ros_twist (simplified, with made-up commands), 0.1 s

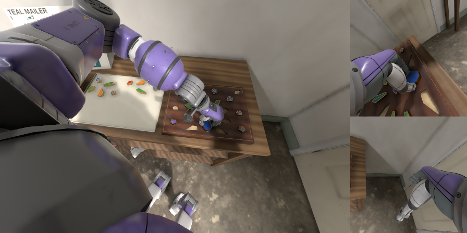R 401 -359 342, 1 0 -100, 99 -17 1, 96, tips 15 -12 123, 21 106 124, 4 106 125, -13 107 122. L 396 54 46, 0 0 -100, -52 86 0, 19, tips 16 -22 124, 15 -67 125, 7 -45 62, -10 -43 55. Base. Head 37 62. Camera 137 39 517, 38 29 -88, 61 -79 0

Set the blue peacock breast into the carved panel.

right_twist: {linear: {x: 0.000, y: 0.000, z: 0.000}, angular: {x: 0.00, y: 0.00, z: 0.00}}
right_gripper: {position: 0.096}
right_thumb: {thumb_x: 0.000, thumb_y: 0.000, thumb_z: 0.000}
right_index: {index_x: 0.000, index_y: 0.000, index_z: 0.000}
right_middle: {middle_x: 0.000, middle_y: 0.000, middle_z: 0.000}
right_ring: {ring_x: 0.000, ring_y: 0.000, ring_z: 0.000}
left_twist: {linear: {x: 0.001, y: 0.001, z: -0.003}, angular: {x: 0.00, y: 0.00, z: 0.00}}
left_gripper: {position: 0.019}
left_thumb: {thumb_x: -0.007, thumb_y: 0.044, thumb_z: 0.005}
left_index: {index_x: -0.005, index_y: -0.039, index_z: 0.007}
left_middle: {middle_x: 0.000, middle_y: 0.000, middle_z: 0.000}
left_ring: {ring_x: 0.000, ring_y: 0.000, ring_z: 0.000}
cmd_vel: {linear: {x: 0.000, y: 0.000}, angular: {z: 0.00}}
head: {pan: 0.00, tilt: 0.00}
